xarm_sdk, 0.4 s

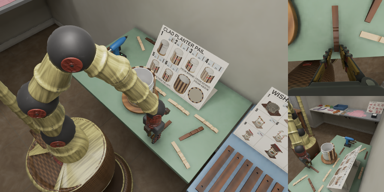R 345 -223 23, 0 0 -100, -3 -100 0, 30. Base. Camera 23 -472 1001, 40 38 -83, 69 -72 0
arm.set_servo_cartesian([344.5, -222.6, 23.4, -179.8, 0.2, -1.8])
arm.set_gripper_position(193)
base.move(0.0, 0.0, 0.0)

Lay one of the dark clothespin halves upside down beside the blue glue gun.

arm.set_servo_cartesian([344.5, -222.8, 22.6, -179.8, 0.2, -1.8])
arm.set_gripper_position(110)
